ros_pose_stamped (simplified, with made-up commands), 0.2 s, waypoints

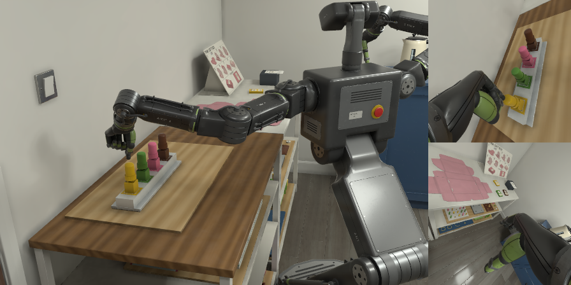R 382 -306 314, 0 0 -100, 100 0 0, 96, tips 15 -12 123, 21 106 124, 4 106 125, -13 107 122, -28 104 102. L 73 759 172, -1 0 -100, -99 -16 1, 0, tips 21 -44 80, 17 -47 124, 6 -43 74, -10 -40 66, -22 -39 60. Base. Camera -1220 925 707, 88 -31 -36, -34 -94 -3
right_pose: {position: {x: 0.3820, y: -0.3056, z: 0.3141}, orientation: {x: 0.708, y: 0.706, z: 0.000, w: 0.000}}
right_gripper: {position: 0.0960}
right_thumb: {thumb_x: 0.0149, thumb_y: -0.0120, thumb_z: 0.1231}
right_index: {index_x: 0.0211, index_y: 0.1056, index_z: 0.1242}
right_middle: {middle_x: 0.0039, middle_y: 0.1063, middle_z: 0.1253}
right_ring: {ring_x: -0.0126, ring_y: 0.1067, ring_z: 0.1216}
right_little: {little_x: -0.0282, little_y: 0.1043, little_z: 0.1022}
left_pose: {position: {x: 0.0726, y: 0.7588, z: 0.1716}, orientation: {x: 0.762, y: -0.648, z: -0.001, w: 0.003}}
left_gripper: {position: 0.0000}
left_thumb: {thumb_x: 0.0215, thumb_y: -0.0442, thumb_z: 0.0801}
left_index: {index_x: 0.0173, index_y: -0.0469, index_z: 0.1242}
left_middle: {middle_x: 0.0062, middle_y: -0.0431, middle_z: 0.0744}
left_ring: {ring_x: -0.0098, ring_y: -0.0402, ring_z: 0.0661}
left_little: {little_x: -0.0224, little_y: -0.0387, little_z: 0.0596}
base: {forward: 0.0000, left: 0.0000, turn_left: 0.000}

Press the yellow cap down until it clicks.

right_pose: {position: {x: 0.3819, y: -0.3064, z: 0.3138}, orientation: {x: 0.708, y: 0.707, z: 0.001, w: 0.000}}
left_pose: {position: {x: 0.0594, y: 0.7408, z: 0.2197}, orientation: {x: 0.762, y: -0.648, z: 0.001, w: 0.001}}
left_thumb: {thumb_x: 0.0215, thumb_y: -0.0444, thumb_z: 0.0798}
left_index: {index_x: 0.0170, index_y: -0.0482, index_z: 0.1252}
left_middle: {middle_x: 0.0063, middle_y: -0.0431, middle_z: 0.0743}
left_ring: {ring_x: -0.0102, ring_y: -0.0398, ring_z: 0.0667}
left_little: {little_x: -0.0221, little_y: -0.0388, little_z: 0.0602}
base: {forward: 0.0003, left: 0.0001, turn_left: 0.000}
